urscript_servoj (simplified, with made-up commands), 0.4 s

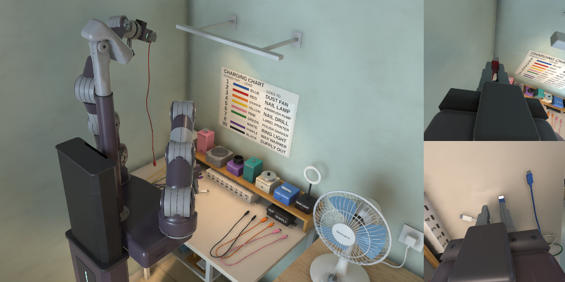R joints -43 47 -1 108 -15 39 152, 349 34 58, -3 -25 -97, -100 10 0, 26. L joints 29 -10 -22 95 12 53 -19, 378 319 674, 87 28 -42, 26 -96 -10, 15. Torso joints 663. Base. Camera -642 -956 1154, 64 57 -51, 69 -73 4
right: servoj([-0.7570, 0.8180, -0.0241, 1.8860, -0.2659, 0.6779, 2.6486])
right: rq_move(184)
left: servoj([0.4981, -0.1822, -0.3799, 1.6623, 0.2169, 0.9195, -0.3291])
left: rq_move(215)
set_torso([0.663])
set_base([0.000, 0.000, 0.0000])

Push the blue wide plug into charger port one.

right: servoj([-0.7555, 0.8167, -0.0239, 1.8875, -0.2638, 0.6755, 2.6433])
left: rq_move(255)
